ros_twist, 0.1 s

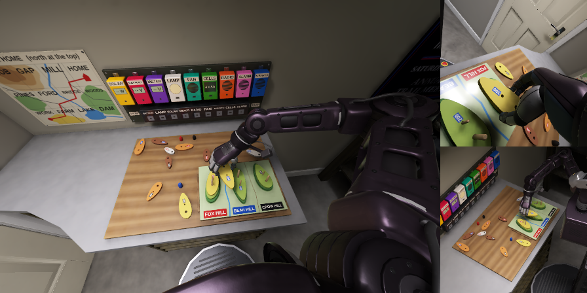R 368 -114 127, 0 1 -100, -6 100 1, 39, tips 12 12 104, 17 63 105, 4 64 105, -11 62 102, -23 64 91. Base. Head -17 50. Camera 125 -26 561, 62 -19 -77, -29 -96 0

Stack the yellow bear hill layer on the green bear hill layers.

twist: {linear: {x: -0.040, y: -0.151, z: -0.009}, angular: {x: -0.03, y: 0.00, z: -0.54}}
gripper: {position: 0.025}
thumb: {thumb_x: 0.000, thumb_y: 0.000, thumb_z: 0.000}
index: {index_x: 0.000, index_y: 0.000, index_z: 0.000}
middle: {middle_x: 0.000, middle_y: 0.000, middle_z: 0.000}
ring: {ring_x: 0.000, ring_y: 0.000, ring_z: 0.000}
little: {little_x: 0.000, little_y: 0.000, little_z: 0.000}
cmd_vel: {linear: {x: 0.000, y: 0.000}, angular: {z: 0.00}}
head: {pan: 0.00, tilt: 0.00}
